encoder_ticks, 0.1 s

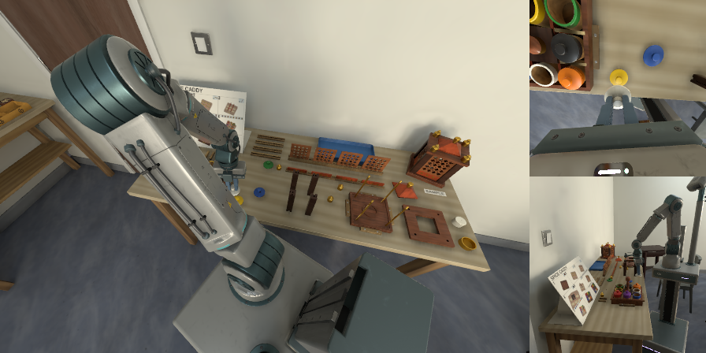R joints -9 28 -54 135 38 40 -17, 320 -193 123, -6 9 -99, -85 -53 0, 16. Torso joints 559. Base. Head -55 52. Camera -33 89 743, 36 -50 -79, -82 -58 0
1943,2363,1431,3586,2481,2509,1855,16,559,0,0,2048,1427,2639

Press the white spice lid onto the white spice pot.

1884,2388,1429,3515,2488,2564,1967,0,559,0,0,2048,1427,2639
